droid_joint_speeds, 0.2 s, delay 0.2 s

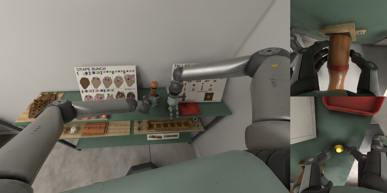R joints 102 45 -126 104 -62 2 -37, 503 -276 19, 0 0 -100, -100 -7 0, 20, tips 0 -19 144, 23 89 140, 0 19 146, -23 87 141. L joints 70 11 -102 94 -14 -53 12, 597 -171 59, 71 -44 -56, 51 86 -2, 52, tips 0 36 145, 23 -31 146, 0 -34 146, -23 -31 146. Torso joints 762. Base. Camera 131 -16 635, 64 -13 -76, -19 -98 0

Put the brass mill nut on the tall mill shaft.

[0.29, 0.03, 0.14, 0.16, -0.28, 0.21, -0.01, 0.95, 0.000, 0.000, 0.000, 0.000, -0.013, 0.009, 0.000, 0.000, 0.000, 0.000, 0.005, 0.000, 0.00, 0.00, 0.00, 0.00, 0.00, 0.00, 0.00, 0.71, 0.000, 0.000, 0.000, 0.000, 0.000, 0.000, 0.000, 0.000, 0.000, 0.000, 0.000, 0.000, 0.000, 0.000, 0.000, 0.00]
